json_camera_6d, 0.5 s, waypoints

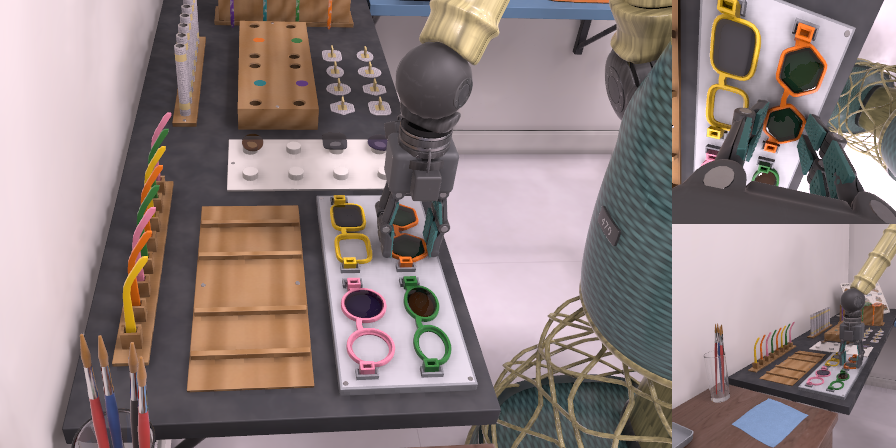R 98 16 959, -6 78 62, 99 -1 11, 50. Camera 640, 6 -78 -63
{"arm": {"position": [0.098, 0.016, 0.959], "rotation": [-0.088, -0.628, 0.774, 0.994, -0.009, 0.105], "gripper": 0.050}}

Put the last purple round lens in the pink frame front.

{"arm": {"position": [0.090, -0.052, 0.995], "rotation": [-0.085, -0.627, 0.774, 0.994, -0.006, 0.105], "gripper": 0.055}}
